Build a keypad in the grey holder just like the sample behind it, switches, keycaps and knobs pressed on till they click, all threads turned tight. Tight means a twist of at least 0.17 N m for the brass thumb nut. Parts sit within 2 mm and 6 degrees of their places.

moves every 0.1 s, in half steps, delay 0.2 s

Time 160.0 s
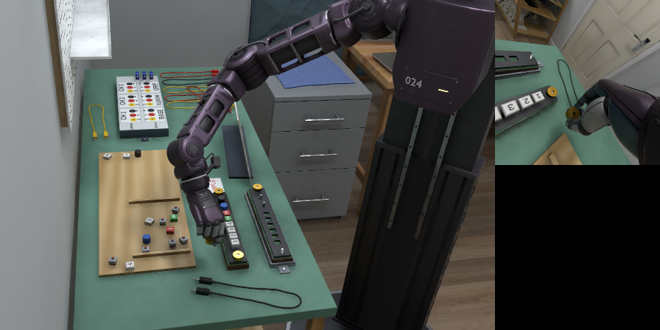C534 R496708484499600500565500424011t513523604i513554605m505538553r491535547l482535543e509634551

R558500502500416500500e494498454
R560498503500416500500e487482451
R560498503502418501500e483472448
R562498504502418501500e485470444
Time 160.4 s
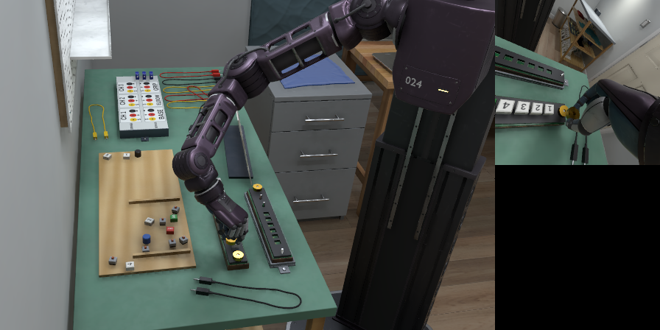C534 R508708485500600499596500472011t513523604i513554605m505538553r491535547l482535543e509635544

R565500502502418501500e488470441
R568498504500418500500e490468436
R570498504500420500500e495468433
R576500506502422501500e500470429
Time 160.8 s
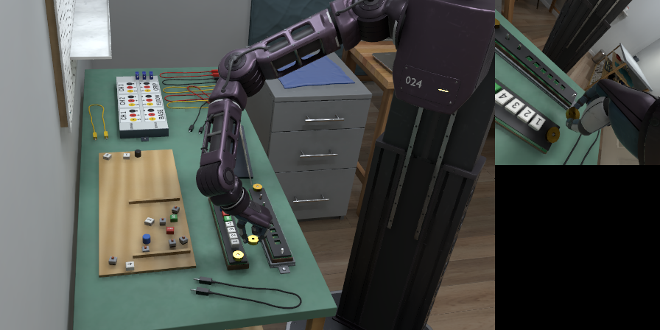C534 R520708486500600500596500529011t513523604i513554605m505538553r491535547l482535543e506630533

R577504504502428501500e508478425
R570510504502442501500e515486429
R554520503501460498500e519496443
R528526503501482498500
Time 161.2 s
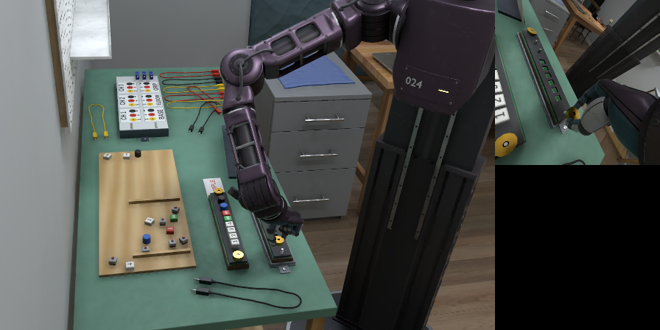C534 R535709487500600500568501573011t513523604i513554605m505538553r491535547l482535543e507624519

R508524501500494500500
R502512501
hold
hold
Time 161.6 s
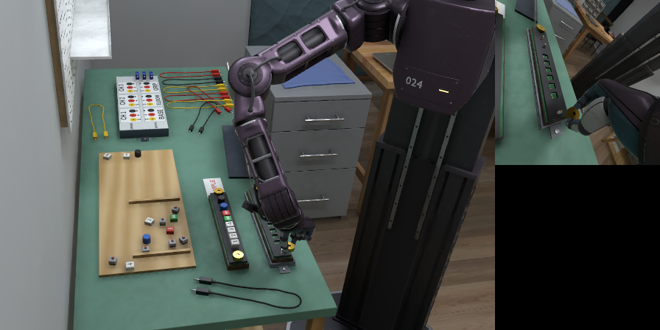C534 R539714488500600500557500582011t513523604i513554605m505538553r491535547l482535543e510625511

hold
R502500501
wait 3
R496500505
R488500511
R483500513
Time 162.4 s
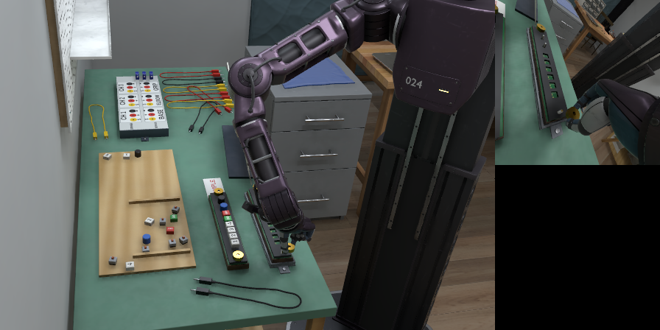C534 R540714488500600500558500582011t513523604i513554605m505538553r491535547l482535543e510625511

R485500512
R491502508
R499504502
R502506501
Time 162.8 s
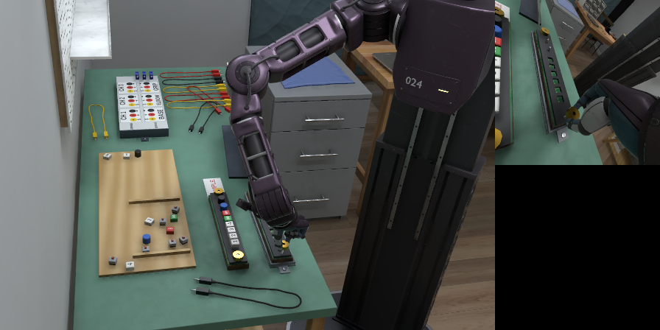C534 R536714490500600500558500582011t513523604i513554605m505538553r491535547l482535543e509625513

R503506499
R502504501
hold
hold
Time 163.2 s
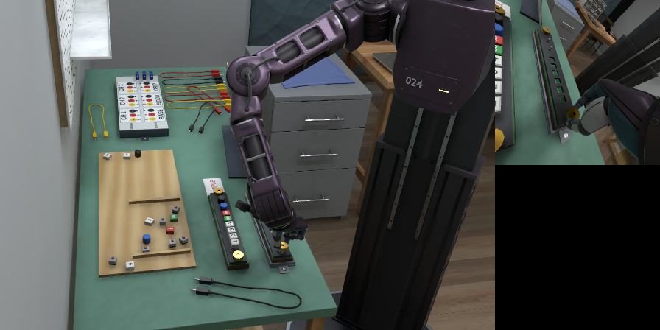C534 R536715491500600500558500582011t513523604i513554605m505538553r491535547l482535543e509625513

R504500499
R503500497
hold
R500500500
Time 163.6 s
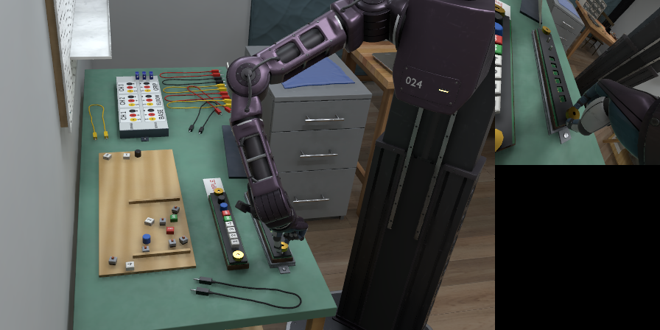C534 R536716491500600500558500582011t513523604i513554605m505538553r491535547l482535543e509626513

R499500502
hold
R502502501
hold
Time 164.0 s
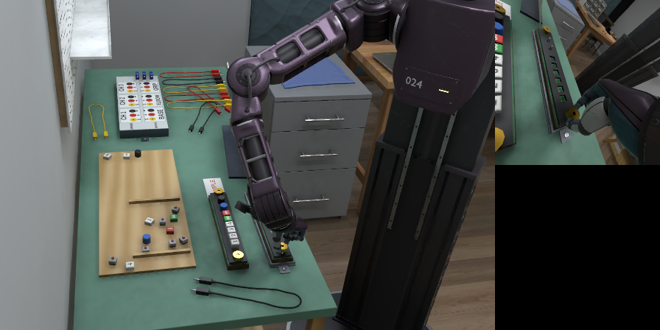C534 R536716491500600500558500582011t512523604i513554605m505538553r491535547l482535543e510626513

hold
hold
R502500501
R502502501
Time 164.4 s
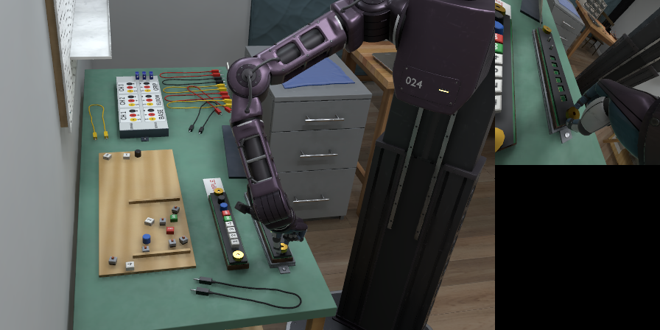C534 R536716491500600500558500582011t513523604i513554605m505538553r491535547l482535543e510626513

R503504499
R503504499
hold
hold
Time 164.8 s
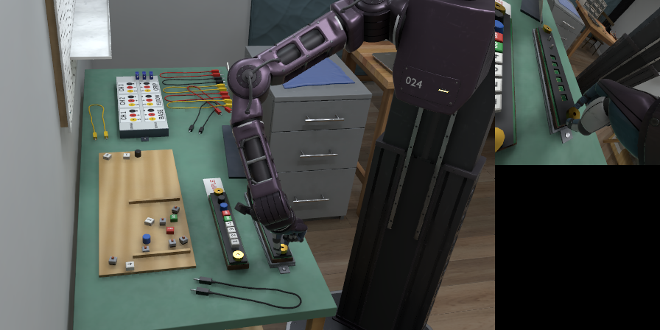C534 R536717490500600500558500582010t513523604i513554605m505538553r491535547l482535543e510626513

R502500501500528500500
R503500499500558500500e487500534
R502500501500588500500
R503500499500606500500
R503500499500616500500e480494586
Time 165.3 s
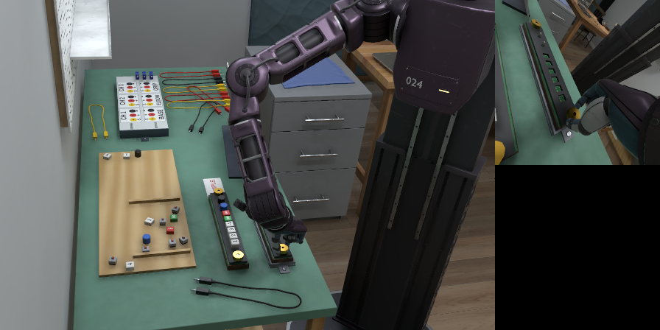C534 R536717490500600500572500570010t512523604i513554605m505538553r491535547l482535543e509627516

R501500498498620499500
R501500498498618499500e487486584
R501500498498614499500
R501500498500590500500
